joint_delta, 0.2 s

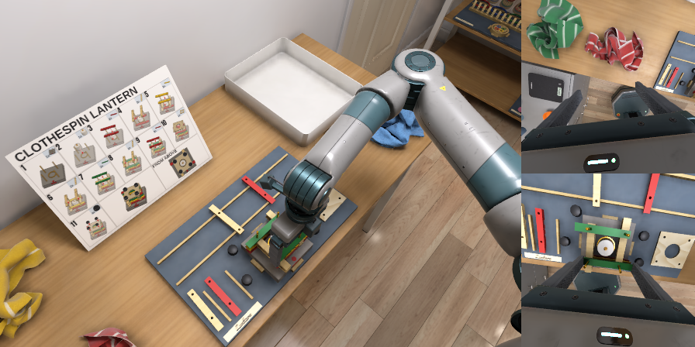R joints 91 54 -98 127 -94 84 96, 480 -258 86, 0 0 -100, -38 -92 0, 114. L joints 111 35 -98 80 -74 97 -135, 677 244 304, 0 0 -100, 0 -100 0, 128. Torso joints 728. Base. Camera 444 99 898, 18 -52 -83, -93 -37 3

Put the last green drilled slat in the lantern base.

R501496499498501504502514 B500500500
